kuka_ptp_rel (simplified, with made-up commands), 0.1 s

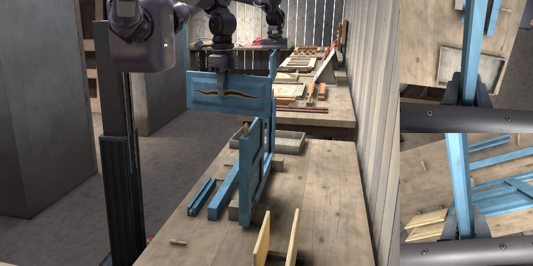R joints 143 57 -140 121 -75 22 -22, 410 -283 446, 0 0 -100, 22 97 0, 18. L joints 131 45 -137 90 -74 27 37, 526 335 449, 0 0 -100, -100 1 0, 18. Torso joints 874. Base. Camera 645 -1469 692, -24 92 -30, 97 25 -3

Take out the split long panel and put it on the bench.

R: PTP_REL {A1 0.03, A2 0.02, A3 0.02, A4 0.06, A5 -0.02, A6 -0.01, A7 0.05}
R: GRIP(0.2)
L: PTP_REL {A1 0.04, A2 0.06, A3 -0.01, A4 0.06, A5 -0.01, A6 -0.02, A7 0.00}
L: GRIP(0.2)
SET_base({forward 2.9, left -26.3, turn_left 0.94})
